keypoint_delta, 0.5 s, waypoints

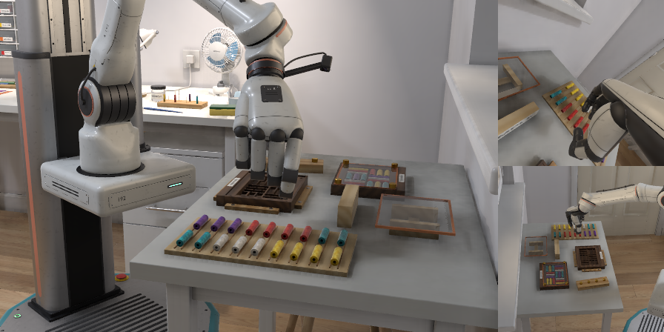R 56 309 939, 0 100 1, 7 1 -100, 25, tips 23 34 155, 23 99 156, 9 62 105, -14 57 94, -31 56 85. Base. Camera 377, 0 27 96, 100 -1 0

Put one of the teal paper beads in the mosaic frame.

R567510450515500494488500505t500500500i500500500m500500500r500500499l500500499 B500500500
